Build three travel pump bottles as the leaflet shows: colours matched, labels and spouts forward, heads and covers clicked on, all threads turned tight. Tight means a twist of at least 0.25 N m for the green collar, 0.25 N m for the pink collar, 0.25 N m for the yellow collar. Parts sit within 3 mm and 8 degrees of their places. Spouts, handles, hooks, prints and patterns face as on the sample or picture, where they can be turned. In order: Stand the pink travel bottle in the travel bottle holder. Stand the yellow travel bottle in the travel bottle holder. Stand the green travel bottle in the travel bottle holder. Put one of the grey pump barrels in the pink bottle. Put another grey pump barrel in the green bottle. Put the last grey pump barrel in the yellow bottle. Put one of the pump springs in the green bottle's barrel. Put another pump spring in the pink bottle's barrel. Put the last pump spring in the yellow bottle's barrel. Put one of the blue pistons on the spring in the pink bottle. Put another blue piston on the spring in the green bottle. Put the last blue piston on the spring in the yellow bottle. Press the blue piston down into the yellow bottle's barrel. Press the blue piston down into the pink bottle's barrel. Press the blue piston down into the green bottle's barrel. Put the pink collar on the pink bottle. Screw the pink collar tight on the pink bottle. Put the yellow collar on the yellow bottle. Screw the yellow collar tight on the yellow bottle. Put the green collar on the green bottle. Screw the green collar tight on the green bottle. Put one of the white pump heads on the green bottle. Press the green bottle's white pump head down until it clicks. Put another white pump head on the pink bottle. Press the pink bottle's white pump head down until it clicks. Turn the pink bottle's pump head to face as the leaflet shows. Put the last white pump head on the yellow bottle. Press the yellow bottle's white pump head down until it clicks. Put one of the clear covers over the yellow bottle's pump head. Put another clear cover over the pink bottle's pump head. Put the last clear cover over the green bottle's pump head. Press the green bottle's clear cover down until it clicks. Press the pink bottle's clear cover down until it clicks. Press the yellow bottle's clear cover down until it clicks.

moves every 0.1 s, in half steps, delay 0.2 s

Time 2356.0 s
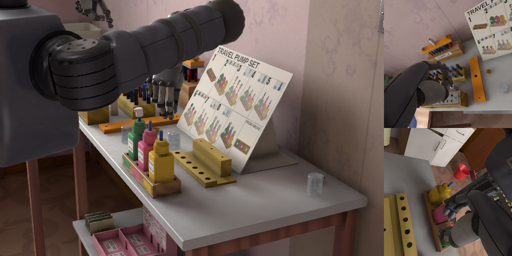C520 R487608583501600501477501403028t515525624i523569625m507568626r490540566l479539560e514544535 L428566643500600500434500425000t533422595i529390622m505459564r490462559l478463555e338551632

R491514529500432500500e474532527
R493514529501432498500
R491514529501430498500
R488516528500430498500e479504516
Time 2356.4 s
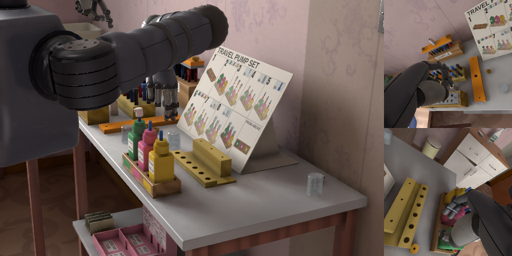C520 R485611589500600501528500404028t515525624i523569625m507568626r490540566l479539560e507548543 L428566643500600500434500425000t533422595i529390622m505459564r490462559l478463555e338551632

R486516528500432498500e488514509
R488516526500432500500e494520508
R488516526500430500500e504524499
R488518526502430500500e506522499
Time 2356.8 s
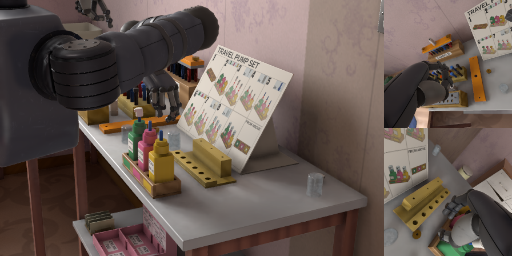C520 R482614596501600501572500430028t515525624i523569625m507568626r490540566l479539560e502550546 L428566643500600500434500425000t533422595i529390622m505459564r490462559l478463555e338551632

R486518526502432500500e506520499
R486520526500432498500e511520493
R484520527500430498500e514534490 Le500500500
R484522525500430498500e519544485 Le500502500
